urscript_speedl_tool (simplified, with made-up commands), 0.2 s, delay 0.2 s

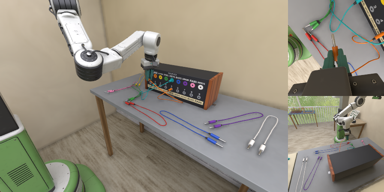R 20 262 774, -9 97 23, 92 0 38, 12. Base. Camera 1289, -2 45 90, 100 3 0

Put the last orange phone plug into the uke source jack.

speedl(in_tool([0.177, 0.002, 0.062, -0.35, 0.00, 1.33]), a=5)
rq_move(255)
set_base([0.000, 0.000, 0.00])
